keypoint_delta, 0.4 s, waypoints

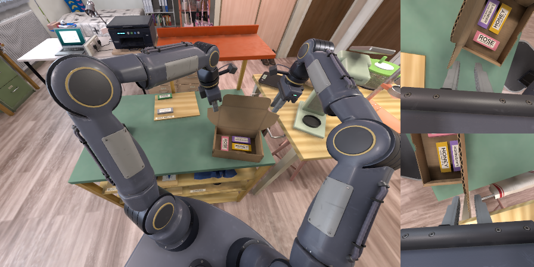R 319 416 469, -14 99 2, 15 0 99, 25. L 61 411 469, 22 97 12, 22 7 -97, 25. Base. Camera 649, 0 79 62, 100 0 0

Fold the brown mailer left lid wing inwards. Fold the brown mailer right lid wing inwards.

R500499500501501500501501500 L509491541473502472499506474 B500500500
